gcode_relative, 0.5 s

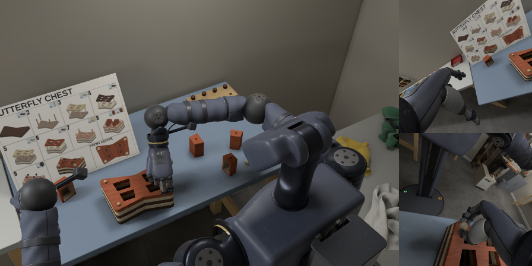R 428 97 96, 1 -1 -100, -87 49 -2, 14, tips 15 31 124, 24 60 125, 6 60 125, -10 43 56, -22 42 51. L 421 450 252, 1 0 -100, -100 -10 -1, 96, tips 15 13 123, 24 -105 124, 6 -106 126, -10 -40 66, -21 -39 59. Base. Camera -297 500 1147, 57 -42 -71, -58 -81 1

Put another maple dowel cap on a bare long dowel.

T1 G91 G1 X-5.6 Y2.1 Z21.0 A0.5 B0.4 C-0.4 S31.9
T1 M100 (thumb) 0.0 -7.7 0.2
T1 M100 (index) 0.1 10.6 0.2
T1 M100 (middle) 0.0 10.4 0.2
T1 M100 (ring) 0.8 -2.9 4.9
T1 M100 (little) 0.5 -2.6 4.2
